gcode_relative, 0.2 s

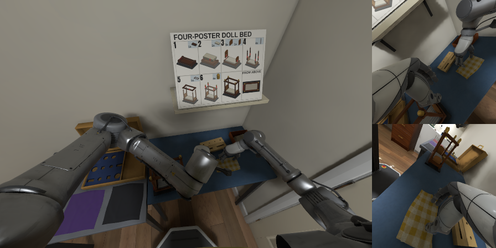R 525 -308 45, 0 -2 -100, 3 100 -2, 57, tips 13 14 134, 26 88 136, 7 88 135, -11 43 71. L 416 -105 231, 0 -1 -100, -98 20 -1, 32, tips 15 -27 134, 25 -75 135, 7 -75 135, -11 -43 72. Base. Head -4 45. Camera 137 -8 784, 70 -5 -71, -7 -100 0

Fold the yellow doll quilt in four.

T1 G91 G1 X-1.8 Y4.0 Z-11.7 A-0.1 B-0.1 C4.6 S58.0
T2 G91 G1 X0.0 Y0.0 Z0.0 A0.0 B0.0 C0.0 S32.3
